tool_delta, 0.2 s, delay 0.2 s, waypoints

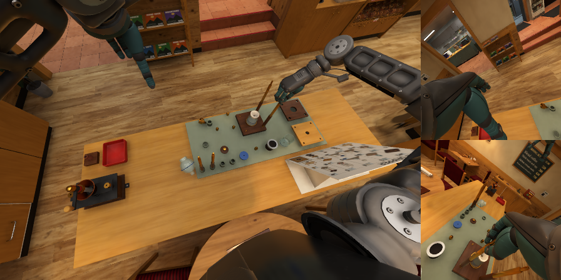R 320 504 405, -2 100 -1, -97 -2 -26, 4, tips 15 37 124, 24 56 125, 7 57 125, -10 43 55. L -158 229 280, 0 100 0, 52 0 -86, 96, tips 15 12 123, 21 -106 124, 4 -106 125, -13 -107 122. Head -31 67. Camera 792, 0 92 39, 100 0 0

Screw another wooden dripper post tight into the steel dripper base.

R500500505500500500496t501510496i499495499m500495498r500500500 L500500500500500499500
